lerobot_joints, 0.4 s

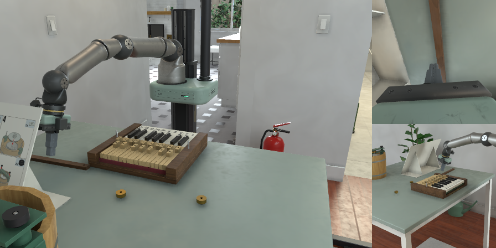R joints 11 77 19 32 -19 56 -90, 831 -78 46, 28 0 -96, -96 1 -28, 0. Torso joints 492. Base. Camera 1495 648 464, -87 -34 -34, -36 93 0
{"j1.pos": 11.1, "j2.pos": 76.9, "j3.pos": 18.8, "j4.pos": 32.2, "j5.pos": -19.1, "j6.pos": 56.0, "j7.pos": -90.3, "grip.pos": 0, "t1.pos": 492.2, "forward.pos": 0.0, "left.pos": 0.0, "turn_left.pos": 0.0}

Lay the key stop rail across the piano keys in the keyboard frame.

{"j1.pos": 8.8, "j2.pos": 76.3, "j3.pos": 18.3, "j4.pos": 32.8, "j5.pos": -19.0, "j6.pos": 59.7, "j7.pos": -87.9, "grip.pos": 25, "t1.pos": 492.2, "forward.pos": 0.0, "left.pos": 0.0, "turn_left.pos": 0.0}
